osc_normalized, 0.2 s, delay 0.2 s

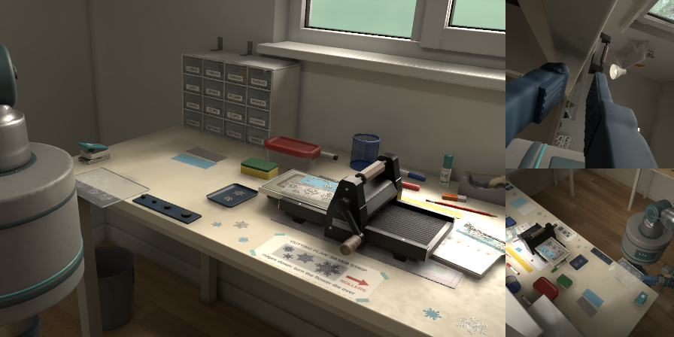R 335 -5 10, -3 -100 -1, 1 -1 100, 21. Base. Camera -864 -586 558, 93 5 -38, 7 -100 4

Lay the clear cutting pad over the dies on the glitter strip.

[0.001, 0.002, -0.012, 0.000, 0.000, 0.000, 0.53, 0.000, 0.000, 0.000]
